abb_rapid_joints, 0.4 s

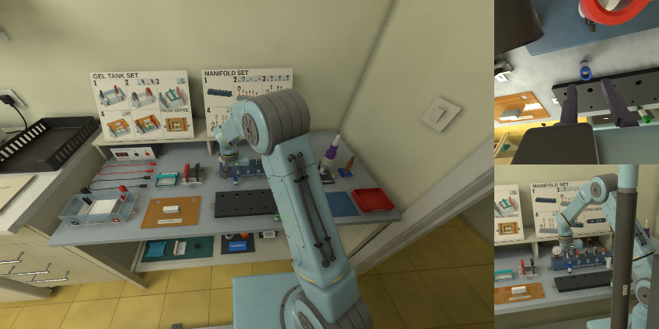R joints -26 34 -3 98 -13 55 7, 542 208 87, 0 -1 -100, 1 -100 1, 34. Torso joints 445. Base. Head -4 44. Camera 22 179 636, 72 -5 -70, -7 -100 0
MoveAbsJ [-25.5,34.3,-2.8,98.3,-13.2,55.4,6.9], vmax, fine, tool0;
g_MoveTo 34.4;
Set_torso [444.9];
Set_base [0.0,0.0,0.0];
Set_head [-4.2,44.2];

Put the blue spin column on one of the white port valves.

MoveAbsJ [-25.4,34.9,-2.7,98.5,-12.8,54.3,7.0], vmax, fine, tool0;
Set_base [0.0,0.1,0.0];
